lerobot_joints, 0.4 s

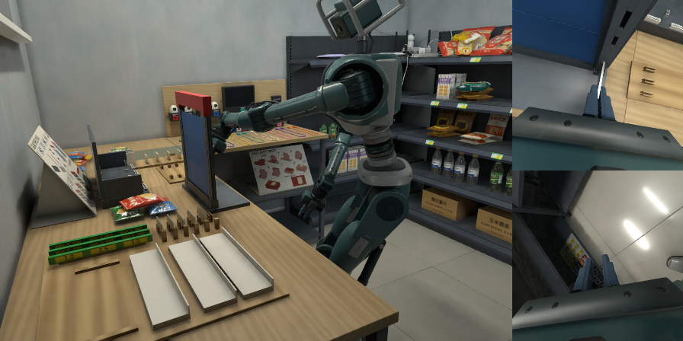R joints 1 47 -73 87 -27 -48 1, 260 -304 557, 52 -15 -84, -85 -15 -50, 17. L joints 73 -9 -86 43 -142 86 97, 624 11 882, 44 37 -82, 65 -76 1, 2. Torso joints 412. Base. Camera 76 1333 1274, 23 -93 -28, -97 -23 -4
{"right_j1.pos": 1.0, "right_j2.pos": 47.0, "right_j3.pos": -73.1, "right_j4.pos": 87.5, "right_j5.pos": -26.9, "right_j6.pos": -47.9, "right_j7.pos": 1.0, "right_grip.pos": 16, "left_j1.pos": 72.6, "left_j2.pos": -9.2, "left_j3.pos": -85.6, "left_j4.pos": 43.4, "left_j5.pos": -141.8, "left_j6.pos": 85.6, "left_j7.pos": 97.5, "left_grip.pos": 2, "t1.pos": 411.8, "forward.pos": 0.0, "left.pos": 0.0, "turn_left.pos": 0.0}

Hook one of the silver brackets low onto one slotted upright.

{"right_j1.pos": 1.1, "right_j2.pos": 46.9, "right_j3.pos": -73.1, "right_j4.pos": 87.5, "right_j5.pos": -26.8, "right_j6.pos": -47.9, "right_j7.pos": 1.0, "right_grip.pos": 16, "left_j1.pos": 72.3, "left_j2.pos": -9.3, "left_j3.pos": -85.9, "left_j4.pos": 43.2, "left_j5.pos": -142.2, "left_j6.pos": 85.3, "left_j7.pos": 97.8, "left_grip.pos": 0, "t1.pos": 411.8, "forward.pos": 0.0, "left.pos": 0.1, "turn_left.pos": 0.0}
